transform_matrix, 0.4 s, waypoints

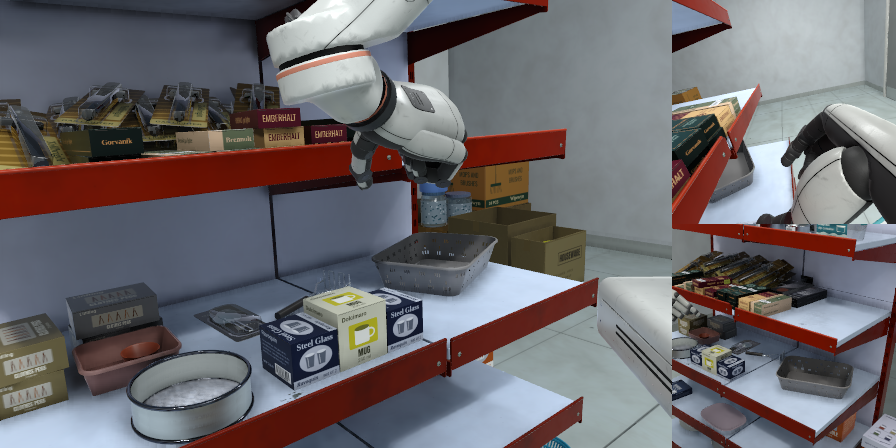R 258 431 322, 74 22 -64, 42 -89 18, 47, tips 21 18 177, 22 110 178, 9 62 106, -14 57 94, -30 56 84. Camera -472 402 390, 97 16 -19, 15 -99 -5
matrix: 0.534 0.415 0.736 0.258 0.396 -0.892 0.216 0.431 0.747 0.176 -0.641 0.322; gripper: 0.047; thumb: 0.021 0.018 0.177; index: 0.022 0.110 0.178; middle: 0.009 0.062 0.106; ring: -0.014 0.057 0.094; little: -0.030 0.056 0.084

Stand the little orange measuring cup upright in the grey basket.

matrix: 0.571 0.628 0.529 0.254 0.495 -0.777 0.388 0.462 0.655 0.041 -0.755 0.292; gripper: 0.023; thumb: 0.021 0.034 0.177; index: 0.022 0.090 0.178; middle: 0.008 0.062 0.106
